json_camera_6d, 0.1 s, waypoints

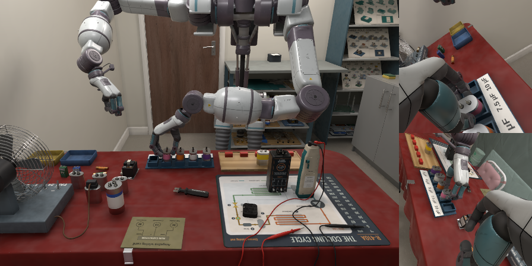R -375 -78 1224, 0 92 39, 70 27 -66, 10, tips 24 37 133, 26 80 136, 8 54 93. L -139 78 1179, 0 92 40, 100 -3 5, 30, tips 21 -32 153, 34 -82 155, 9 -82 155. Base. Camera 600, -1 -92 -39
{"right": {"position": [-0.375, -0.078, 1.224], "rotation": [0.715, -0.270, 0.645, 0.699, 0.275, -0.660], "gripper": 0.010, "thumb": [0.024, 0.037, 0.133], "index": [0.026, 0.080, 0.136], "middle": [0.008, 0.054, 0.093]}, "left": {"position": [-0.139, 0.078, 1.179], "rotation": [-0.060, -0.397, 0.916, 0.998, -0.027, 0.054], "gripper": 0.030, "thumb": [0.021, -0.032, 0.153], "index": [0.034, -0.082, 0.155], "middle": [0.009, -0.082, 0.155]}, "base": [0.000, 0.000, 0.000]}

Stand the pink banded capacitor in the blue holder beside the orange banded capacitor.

{"right": {"position": [-0.375, -0.078, 1.224], "rotation": [0.718, -0.269, 0.642, 0.696, 0.277, -0.662], "gripper": 0.010, "thumb": [0.024, 0.037, 0.133], "index": [0.026, 0.079, 0.136], "middle": [0.008, 0.054, 0.092]}, "left": {"position": [-0.109, 0.041, 1.163], "rotation": [-0.168, -0.390, 0.906, 0.986, -0.066, 0.154], "gripper": 0.035, "thumb": [0.021, -0.029, 0.153], "index": [0.034, -0.085, 0.155], "middle": [0.009, -0.085, 0.155]}, "base": [0.000, 0.000, -0.001]}
